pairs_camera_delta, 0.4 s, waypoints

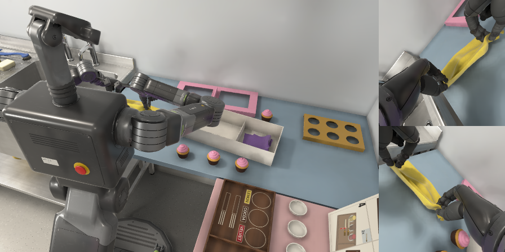R -200 -94 1314, -1 75 66, 11 -66 74, 0, tips 16 37 125, 24 54 125, 7 49 126, -10 43 56, -22 42 51. L -364 -137 1362, -1 75 67, -59 53 -60, 0, tips 15 -34 125, 24 -48 125, 6 -48 126, -10 -43 56, -22 -42 51. Base. Camera 857, 1 -75 -66

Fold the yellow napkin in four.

R: position x=-19 y=+57 z=-13 rotation rx=-0.4 ry=-0.2 rz=+0.1 thumb thumb_x=+0 thumb_y=+13 thumb_z=-4 index index_x=-1 index_y=-4 index_z=-1 middle middle_x=-1 middle_y=-7 middle_z=-4 ring ring_x=+0 ring_y=+0 ring_z=+0 little little_x=+0 little_y=+0 little_z=+0 | L: position x=-20 y=+57 z=-13 rotation rx=-0.6 ry=-0.2 rz=+0.4 grip=+1 thumb thumb_x=+1 thumb_y=-15 thumb_z=-4 index index_x=-2 index_y=+5 index_z=-2 middle middle_x=+0 middle_y=+6 middle_z=-3 ring ring_x=+0 ring_y=+0 ring_z=+0 little little_x=+1 little_y=+1 little_z=+1 | base forward=+0 left=+0 turn_left=+0.0
